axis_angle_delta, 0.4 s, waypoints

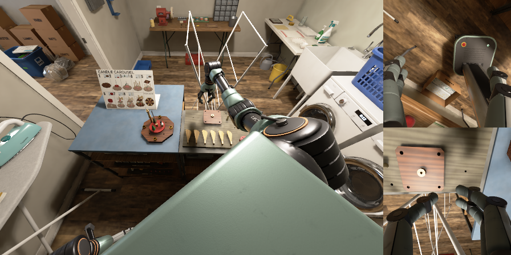R 564 -511 988, 5 6 -100, 57 82 8, 28, tips 0 -23 146, 12 22 147, -12 21 147. L 227 257 923, 0 4 -100, -3 -100 -4, 126, tips 0 75 145, 12 -74 147, -12 -74 147. Base. Camera 111 -44 1597, 45 -35 -82, -61 -79 0

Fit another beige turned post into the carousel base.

right position: -7.3 -11.8 1.4; rotation: -0.30 0.04 -0.95 11.7; gripper: 2.8; thumb: 0.0 0.0 0.0; index: 0.0 0.0 0.0; middle: 0.0 -0.1 0.0
left position: -0.1 -0.1 0.1; rotation: 0.53 -0.84 0.12 0.1
base: 0.0 0.0 0.0
